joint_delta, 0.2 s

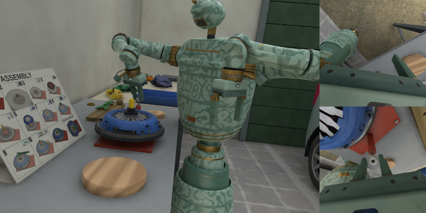R joints 112 34 -106 113 149 -108 94, 364 -158 144, -34 -10 -93, 26 -97 1, 31. L joints 116 82 -99 125 136 -117 -6, 374 364 190, 1 1 -100, 100 3 1, 110. Torso joints 286. Base. Camera 996 839 386, -59 -77 -23, -80 59 9

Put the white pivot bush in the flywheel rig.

R498500499497505498497500 B500500500
